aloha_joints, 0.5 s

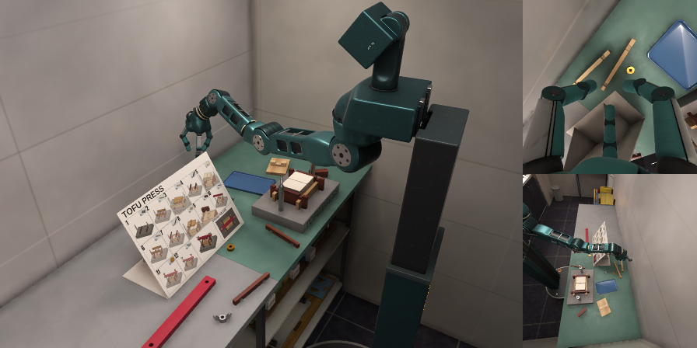R joints 21 68 42 25 -67 148, 734 -189 208, 15 3 -99, -97 -18 -16, 45, tips 0 -32 153, 27 15 153, -26 15 153. Torso joints 671. Base. Camera -171 987 1001, 40 -75 -53, -89 -47 -1
[0.363, 1.187, 0.726, 0.439, -1.175, 2.581, 0.31, 0.000, -0.032, 0.153, 0.027, 0.015, 0.153, -0.026, 0.015, 0.153, 0.671, 0.000, 0.000, 0.000]

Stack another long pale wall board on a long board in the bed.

[0.363, 1.197, 0.734, 0.437, -1.190, 2.588, 0.31, 0.000, -0.032, 0.152, 0.027, 0.015, 0.153, -0.027, 0.016, 0.153, 0.615, 0.000, 0.000, 0.000]
